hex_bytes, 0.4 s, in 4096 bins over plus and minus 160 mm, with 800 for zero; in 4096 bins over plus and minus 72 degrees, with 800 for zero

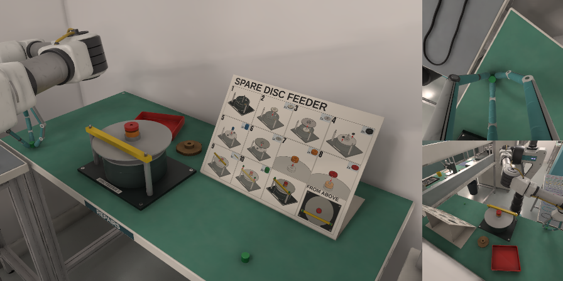R -583 610 1006, 0 100 0, 62 0 79, 14, tips 0 -14 199, 11 6 199, -12 7 199. Base. Camera 627, 0 51 86, 100 0 0

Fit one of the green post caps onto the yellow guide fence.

5B18A45B7800800800FFA800800800800800800800800800800800800
